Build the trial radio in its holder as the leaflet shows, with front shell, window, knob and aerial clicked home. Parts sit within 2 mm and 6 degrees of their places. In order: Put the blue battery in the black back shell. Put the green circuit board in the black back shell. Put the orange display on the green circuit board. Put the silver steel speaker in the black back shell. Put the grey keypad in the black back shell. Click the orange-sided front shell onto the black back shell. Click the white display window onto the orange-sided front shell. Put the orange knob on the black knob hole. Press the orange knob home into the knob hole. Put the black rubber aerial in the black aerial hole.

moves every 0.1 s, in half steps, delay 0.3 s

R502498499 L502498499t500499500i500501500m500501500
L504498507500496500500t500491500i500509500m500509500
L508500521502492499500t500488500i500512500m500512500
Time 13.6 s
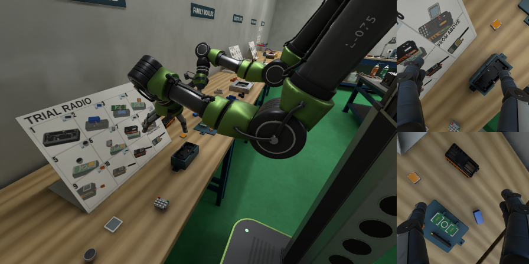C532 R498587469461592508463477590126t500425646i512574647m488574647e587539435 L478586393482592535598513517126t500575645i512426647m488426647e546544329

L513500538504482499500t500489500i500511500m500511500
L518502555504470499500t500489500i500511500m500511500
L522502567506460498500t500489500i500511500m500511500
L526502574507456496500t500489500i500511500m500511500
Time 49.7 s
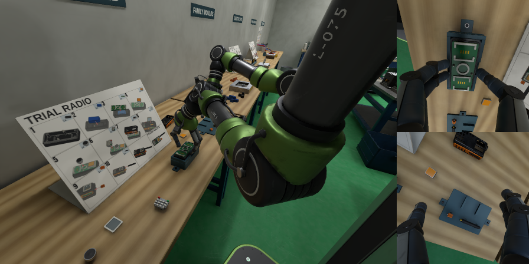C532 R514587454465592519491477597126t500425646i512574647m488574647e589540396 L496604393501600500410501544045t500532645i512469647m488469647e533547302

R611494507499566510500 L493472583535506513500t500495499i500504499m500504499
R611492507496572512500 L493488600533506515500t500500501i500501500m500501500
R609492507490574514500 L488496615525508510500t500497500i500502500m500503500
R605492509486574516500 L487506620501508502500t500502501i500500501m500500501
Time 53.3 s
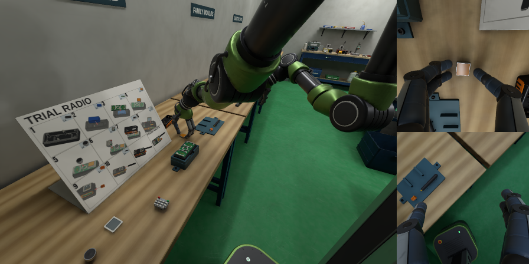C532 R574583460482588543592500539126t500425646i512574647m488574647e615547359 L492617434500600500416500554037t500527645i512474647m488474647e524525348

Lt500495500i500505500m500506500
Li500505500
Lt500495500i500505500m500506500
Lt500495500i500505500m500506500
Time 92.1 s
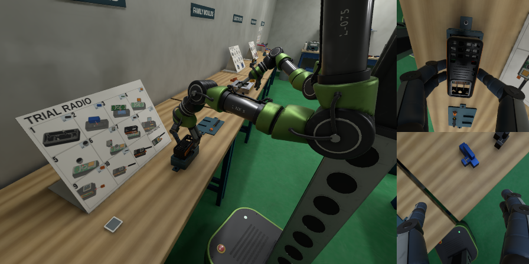C532 R586583521482588543592500539126t500425646i512574647m488574647e626547420 L496603394505600505411502545044t500530644i512468647m488468646e574541326

L502508499
L502508499
L502510499498500501500
L502510499
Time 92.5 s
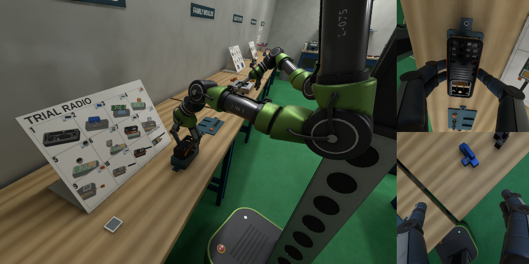C532 R586583521482588543592500539126t500425646i512574647m488574647e626547420 L496603394504600501410503544044t500530644i512468647m488468646e572542326

hold
hold
hold
L501508497
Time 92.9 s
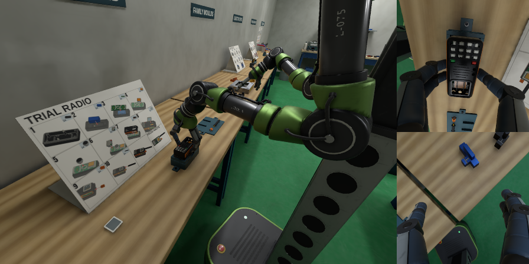C532 R586583521482588543592500539126t500425646i512574647m488574647e626547420 L496605394503600500410503544044t500530644i512468647m488468646e572542326

L501512497t500466487i500532488m500532488
L501518497
L501520497
L501524497
L501528497t500464484i500531490m500530490
hold
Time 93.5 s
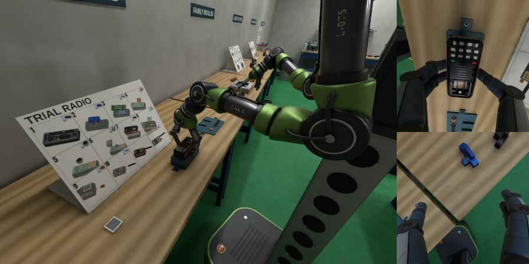C532 R586583521482588543592500539126t500425646i512574647m488574647e626547420 L496605394502600500410502544044t500530644i512469646m488469646e572542326

hold
hold
L502516496
L502510496
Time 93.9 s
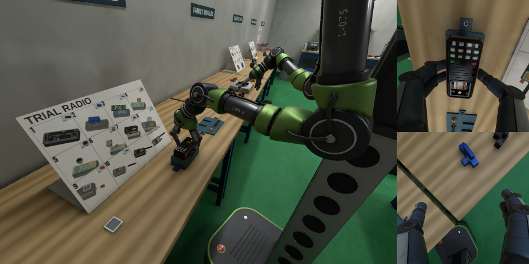C532 R586583521482588543592500539126t500425646i512574647m488574647e626547420 L496605394502600500410502544044t500529644i512468646m488467646e572542326

L502504496
L502500496t500473490i500525494m500524494
L502498496t500490498i500509499m500509499
Lt500501500i500499500m500499500
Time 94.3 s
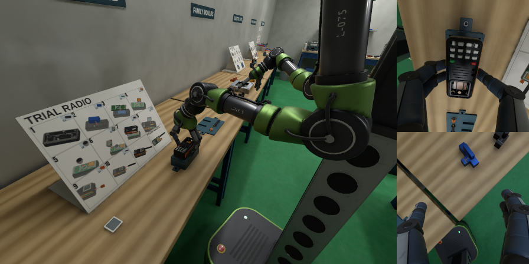C532 R586583521482588543592500539126t500425646i512574647m488574647e626547420 L496605394503600500410503544044t500529643i512467646m488467646e572542326

Lt500502500i500498500m500498500
Lt500502500i500497500m500497500
Lt500502500i500497500m500497500
hold
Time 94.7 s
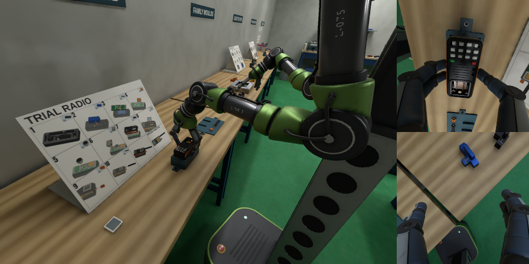C532 R586583521482588543592500539126t500425646i512574647m488574647e626547420 L496605394503600500410503544049t500532644i512466646m488466646e572542326

Li500499500m500500499
L500500500m500501500
Lt500503501m500501500
Lt500504501m500499501
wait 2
Lt500501501
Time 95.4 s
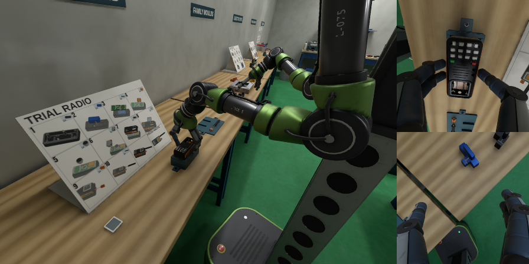C532 R586583521482588543592500539126t500425646i512574647m488574647e626547420 L496605394503600500410503544056t500536645i512463646m488463646e572542326

Lt500501501
Lt500503501i500498501m500498501
Lt500511502i500489502m500490502
Lt500524502i500479502m500477502
Lt500531500i500469500m500470500
Li500477499m500474498
Lt500515497i500483497m500484497
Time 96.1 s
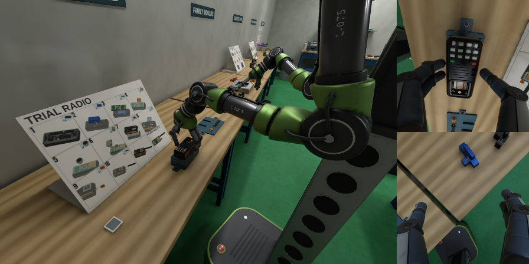C532 R586583521482588543592500539126t500425646i512574647m488574647e626547420 L496605394503600500410503544079t500549648i512453649m488452649e572542326

Lt500507498i500492498
hold
hold
L493496485493496500500t500491500i500509500m500508500
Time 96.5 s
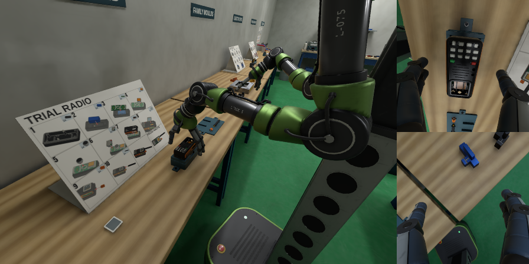C532 R586583521482588543592500539126t500425646i512574647m488574647e626547420 L496605394503600500410503544126t500573646i512429647m488427647e572542326

L485492469486490500500t500488500i500512500m500512500
L473486446476478499500t500488500i500512500m500511500
L465482427468466499500t500489500i500511500m500511500
L457478411464450499500t500489500i500511500m500511500
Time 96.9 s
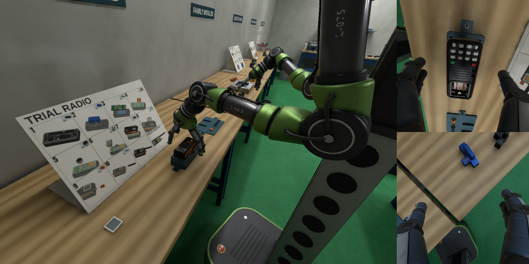C532 R586583521482588543592500539126t500425646i512574647m488574647e626547420 L495605392503600497409504542116t500567646i512434647m488434647e571542327

L455476403465440501500t500489500i500511500m500511500
L453478404469432503500t500489500i500511500m500511500
L455484408473428506500t500489496i500511496m500511497
L454492413477424508500t500489492i500512492m500511493
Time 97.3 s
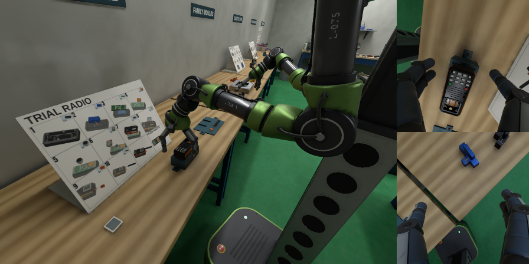C532 R586583521482588543592500539126t500425646i512574647m488574647e626547420 L488601376508597478401511511086t500552646i512449647m488448647e569544332

L452498414483424511500t500487486i500513486m500512487
L446506416488424515500t500488487i500511487m500512486
L442514414493424519500t500493498i500504499m500505499
L433524407500424522500t500499497i500500497m500501497
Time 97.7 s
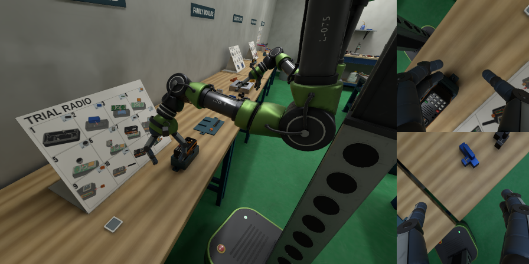C532 R586583521482588543592500539126t500425646i512574647m488574647e626547420 L481599362515595471404507472059t500539638i512463639m488462640e564546340

L425532398505426523500t500497498i500502498m500502498
L417538389512434526500t500486492i500511494m500511494
L417542385517442527500t500500499i500499500m500499499
L424538389522456526500t500503500i500499500m500499499
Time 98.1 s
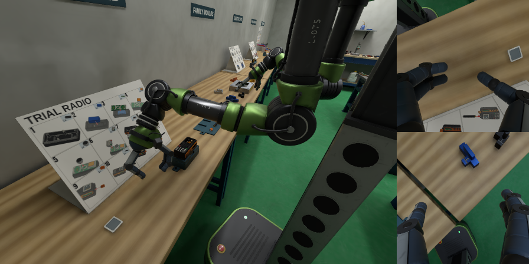C532 R586583521482588543592500539126t500425646i512574647m488574647e626547420 L468604345516597480429497429044t500531631i512470632m488469632e557547347

L436530401522468524500
L453518423519480519500
L467510445514488515500
L482504469508494509500
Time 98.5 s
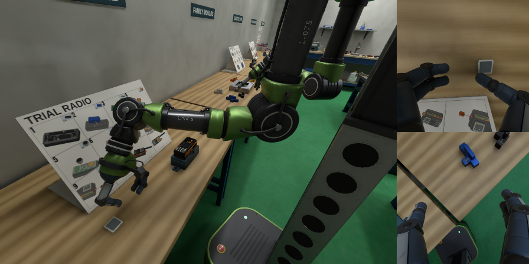C532 R586583521482588543592500539126t500425646i512574647m488574647e626547420 L456610327506600495450499413043t500530630i512471631m488470631e548548349

hold
hold
hold
hold
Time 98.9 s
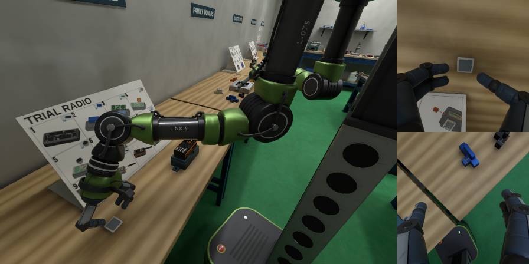C532 R586583521482588543592500539126t500425646i512574647m488574647e626547420 L452611322501600500454501411043t500531630i512470631m488470631e545548349

hold
hold
L503500501
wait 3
L501508497501500502500
L500520496
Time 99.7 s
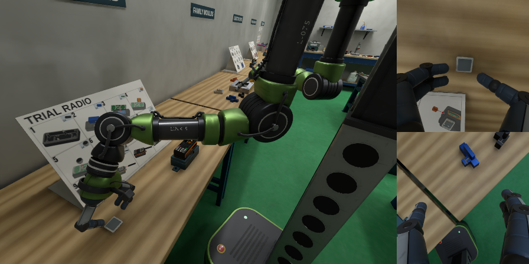C532 R586583521482588543592500539126t500425646i512574647m488574647e626547420 L452611322501600500454500411043t500531630i512470631m488470631e545548349

L500534496501498502500
L498542494
L500538496498498501500
L502530496498498501500
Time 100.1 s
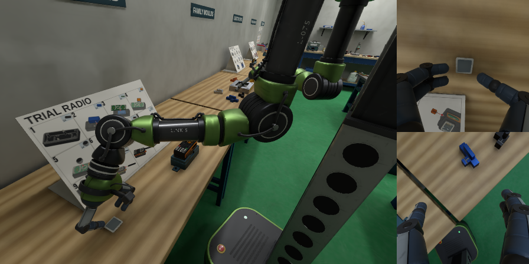C532 R586583521482588543592500539126t500425646i512574647m488574647e626547420 L452614322500600500454500411043t500531630i512470631m488470631e545548349

L502516499
hold
L502500499
Lt500496500i500505500m500504500
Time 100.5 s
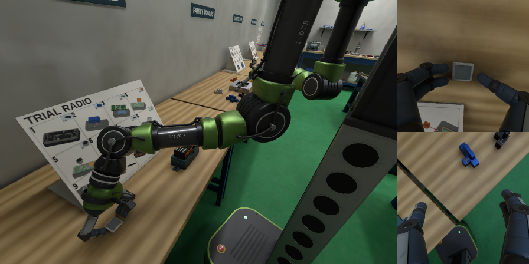C532 R586583521482588543592500539126t500425646i512574647m488574647e626547420 L452620322500600500455500411043t500531630i512470631m488470631e544548348

Lt500495500m500505500
Lt500495500i500505500m500505500
Lt500495500i500506500m500505500
Lt500495500i500505500m500505500
Lt500495500i500505500m500505500
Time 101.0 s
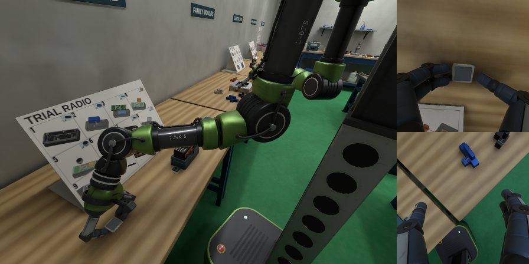C532 R586583521482588543592500539126t500425646i512574647m488574647e626547420 L452620322500600500455500411035t500526630i512475631m488474631e544548348

Lt500495500i500506500m500505500
Lt500495500i500501500m500505500
Lt500499500m500502500
Lt500498498i500503498m500502498
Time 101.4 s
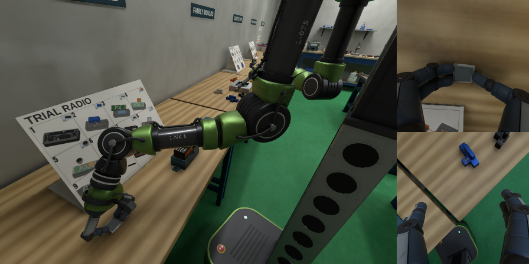C532 R586583521482588543592500539126t500425646i512574647m488574647e626547420 L452620322500600500455500411024t500521629i512480631m488480631e544548348

Lt500496497i500505497m500504497
Lt500494496i500506497m500505497
Lt500494497i500505498
Lm500504498
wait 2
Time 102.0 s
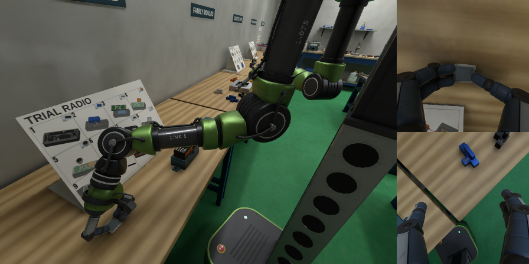C532 R586583521482588543592500539126t500425646i512574647m488574647e626547420 L452620322500600500455500411024t500521629i512480631m488480631e544548348

L503496501
L504490502
L503486505502502499500
L505482508503504498500
L519482533503512491500
L536480560506520484500
L554476591507532477500
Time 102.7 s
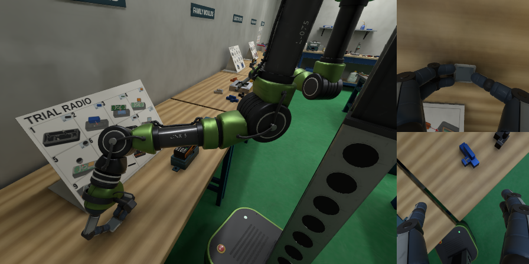C532 R586583521482588543592500539126t500425646i512574647m488574647e626547420 L452618322501600500454500411024t500521629i512480631m488480631e544548349

L566470610507542474500
L576462622504552473500
L583456625501558476500
L587452625496566479500
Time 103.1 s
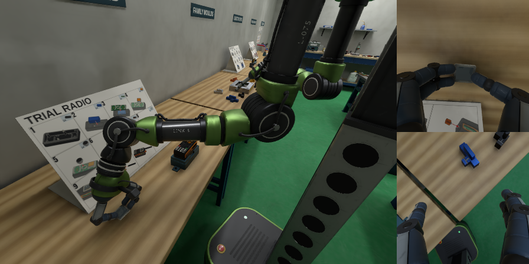C532 R586583521482588543592500539126t500425646i512574647m488574647e626547420 L460615336512599502441509420024t500521629i512480631m488480631e549548349

L589448621493570485500
L584448617492574495500
L580452613495576503500
L571460607499576510500
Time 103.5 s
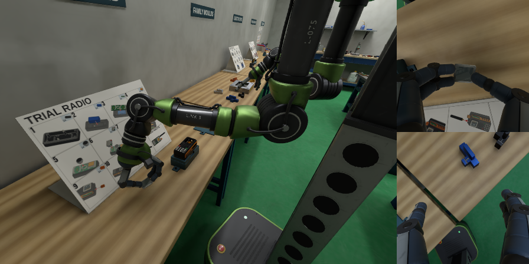C532 R586583521482588543592500539126t500425646i512574647m488574647e626547420 L474607357524597493417516446024t500521629i512480631m488480631e558547346

L566468603505576516500
L560480602512576516500
L559488600520574513500
L559498595525570510500
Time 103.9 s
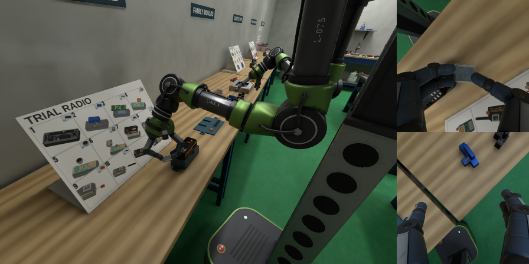C532 R586583521482588543592500539126t500425646i512574647m488574647e626547420 L485600374516597482402512482024t500521629i512480631m488480631e565545337

L558502586528562506500
L549506569525548503500
L537506550521534499500
L521504529515520497500
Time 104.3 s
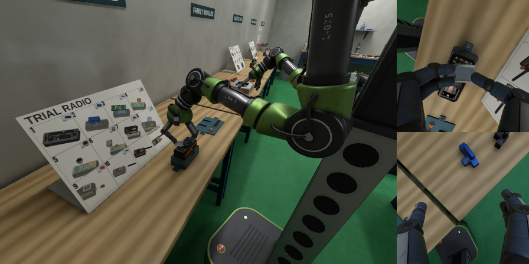C532 R586583521482588543592500539126t500425646i512574647m488574647e626547420 L495598393500600490404503529024t500521629i512480631m488480631e567543326

hold
hold
hold
hold
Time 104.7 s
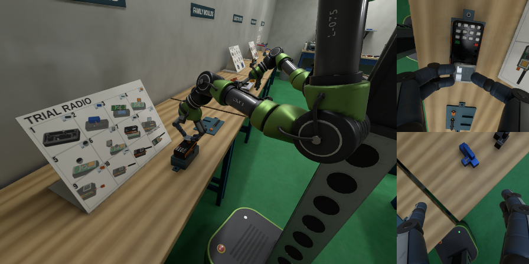C532 R586583521482588543592500539126t500425646i512574647m488574647e626547420 L500599400500600499410500544024t500521629i512480631m488480631e567542323

L503506498
L506512498
L506514498498500501500
L502514499
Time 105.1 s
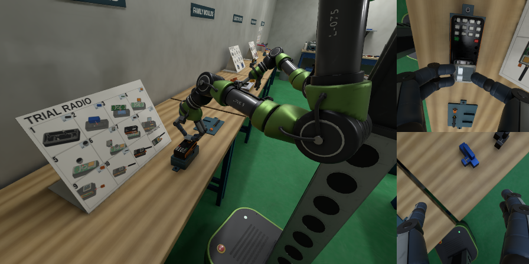C532 R586583521482588543592500539126t500425646i512574647m488574647e626547420 L500600400500600500410500544024t500521629i512480631m488480631e568542323

hold
hold
hold
hold
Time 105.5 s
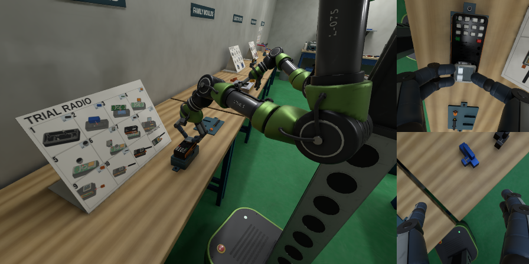C532 R586583521482588543592500539126t500425646i512574647m488574647e626547420 L501602400500600499410500544024t500521629i512480631m488480631e567542323

hold
hold
L501500497
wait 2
L501506497
L501512497
L501516497
L501522497
L501526497
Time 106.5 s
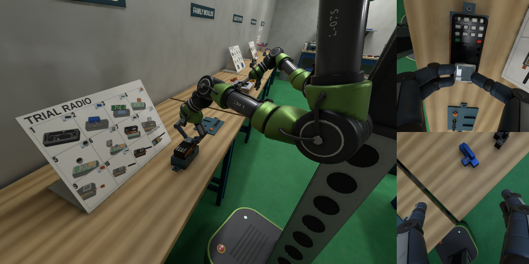C532 R586583521482588543592500539126t500425646i512574647m488574647e626547420 L500602400499600500410499544024t500521628i512480631m488480631e567542323

L501530497
hold
hold
hold
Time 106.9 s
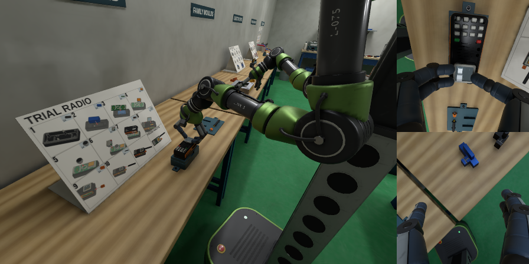C532 R586583521482588543592500539126t500425646i512574647m488574647e626547420 L500603400498600500410499544025t500521627i512479629m488479629e567542323

L501518494
L501510494
L501502494
L501498497t500496500i500505500m500504500
L501498497t500498499i500501499m500501499
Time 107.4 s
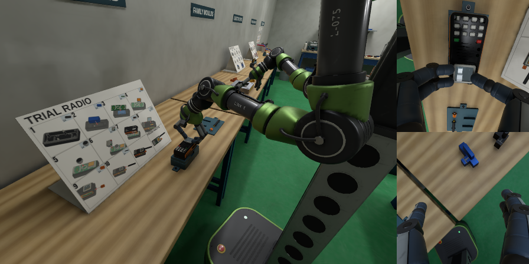C532 R586583521482588543592500539126t500425646i512574647m488574647e626547420 L500603400498600500410499544025t500521627i512479629m488479629e567542323

Lt500501499i500499499m500499499
Lt500502499i500497499m500497499
L501498497t500504500i500496500m500496500
Li500496500
